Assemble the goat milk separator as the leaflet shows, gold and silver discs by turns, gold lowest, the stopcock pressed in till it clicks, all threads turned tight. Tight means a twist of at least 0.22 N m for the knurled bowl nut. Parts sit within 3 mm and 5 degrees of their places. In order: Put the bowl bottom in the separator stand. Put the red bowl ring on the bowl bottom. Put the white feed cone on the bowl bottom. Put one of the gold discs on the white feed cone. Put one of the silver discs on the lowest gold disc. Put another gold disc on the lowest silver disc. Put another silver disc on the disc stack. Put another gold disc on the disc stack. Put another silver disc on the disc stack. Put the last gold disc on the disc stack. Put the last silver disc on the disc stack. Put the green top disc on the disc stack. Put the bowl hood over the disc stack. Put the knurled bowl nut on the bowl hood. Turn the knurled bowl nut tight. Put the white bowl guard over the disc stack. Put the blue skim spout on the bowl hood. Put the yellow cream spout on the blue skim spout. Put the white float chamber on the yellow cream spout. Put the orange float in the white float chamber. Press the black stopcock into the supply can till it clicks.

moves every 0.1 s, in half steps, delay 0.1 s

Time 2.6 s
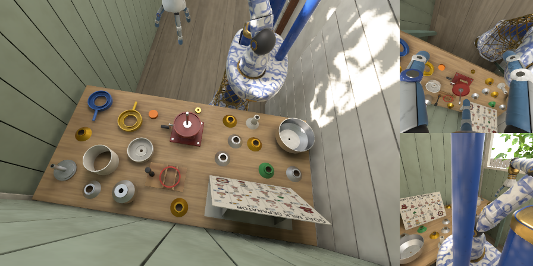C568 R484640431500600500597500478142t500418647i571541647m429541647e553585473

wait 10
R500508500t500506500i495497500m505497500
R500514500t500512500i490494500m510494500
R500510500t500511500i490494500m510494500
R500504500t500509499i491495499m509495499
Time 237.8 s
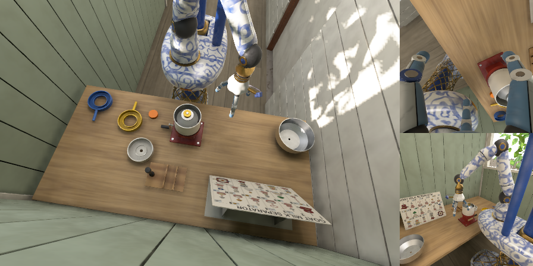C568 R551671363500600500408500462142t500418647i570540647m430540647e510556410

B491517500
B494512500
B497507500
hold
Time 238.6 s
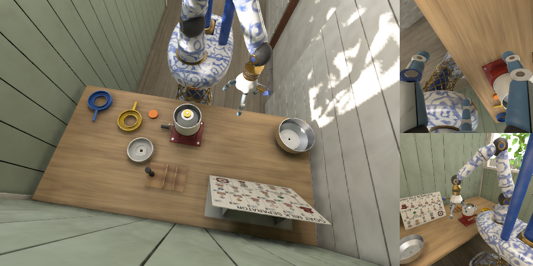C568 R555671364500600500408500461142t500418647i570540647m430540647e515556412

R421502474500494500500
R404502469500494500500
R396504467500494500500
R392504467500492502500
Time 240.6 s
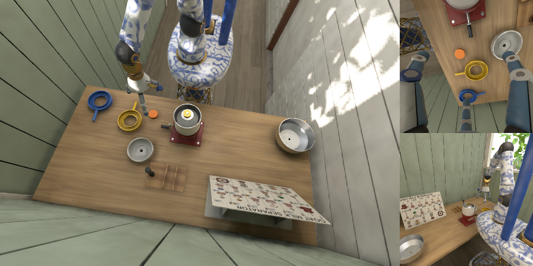C568 R445674367501600500422500438142t500418647i570540647m430540647e485557411

R396502537500494502500
R396502537500494500500
R398504537500492500500
R396504537500492502500
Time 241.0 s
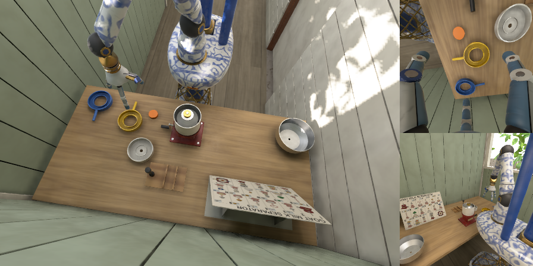C568 R423675375501600500425501433142t500418647i570540647m430540647e474560410

R398506539500492502500
R398510539500492502500
R400520537500494502500
R400530537500494502500
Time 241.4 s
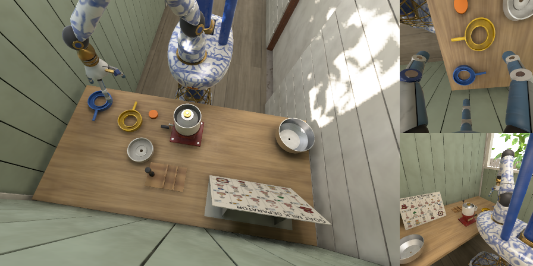C568 R401677383501600500429501429142t500418647i570540647m430540647e461567409

R406542535498492502500
R411554532498492502500
R423570528500494502500
R433582523
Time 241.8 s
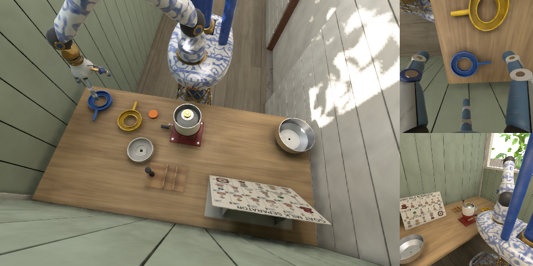C568 R383688390501600500433501426142t500418647i570540647m430540647e446579409

R447594519
R461600514
R476602507
R486598503
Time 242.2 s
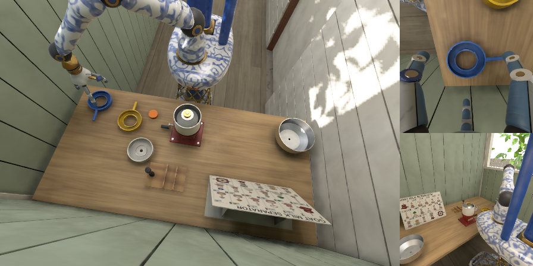C568 R374709394501600501433501425142t500418647i570540647m430540647e434595408

R492578500
R496554498498500502500
R502528498
hold
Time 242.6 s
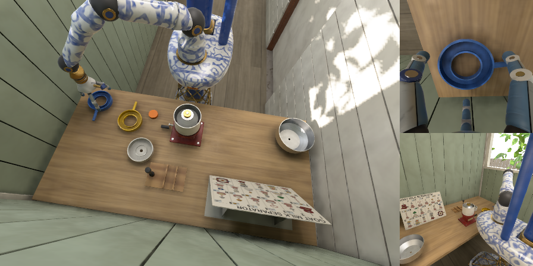C568 R372721394501600500434500425142t500418647i570540647m430540647e430603408

hold
hold
R500500500
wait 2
R500516500
